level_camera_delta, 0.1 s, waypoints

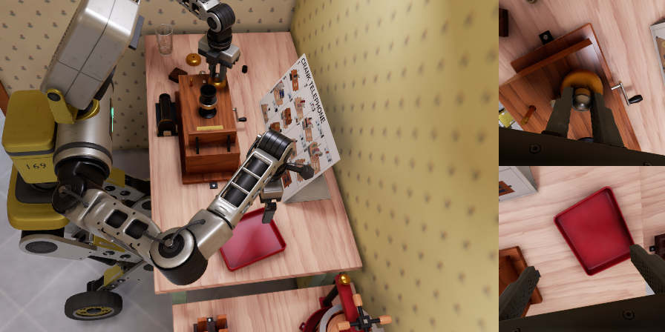R 125 922 531, 0 100 0, 16 0 -99, 110. L -1 951 967, 0 100 0, 88 0 -48, 22. Base. Camera 1844, 8 83 56, 99 -10 0

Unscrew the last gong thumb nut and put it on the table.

R499500501 L500500500500421500478 B500500500
